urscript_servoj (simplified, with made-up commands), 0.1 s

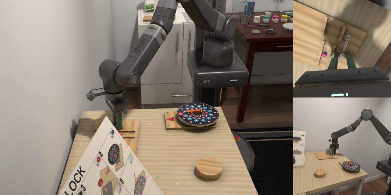R joints 41 63 59 -1 57 26, 502 -481 20, 0 0 -100, -92 -40 0, 26. Torso joints 461. Camera 1432 -363 686, -86 -1 -51, 1 100 -3
servoj([0.7106, 1.0964, 1.0356, -0.0120, 1.0029, 0.4524])
rq_move(195)
set_torso([0.461])

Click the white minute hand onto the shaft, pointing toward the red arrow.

rq_move(255)
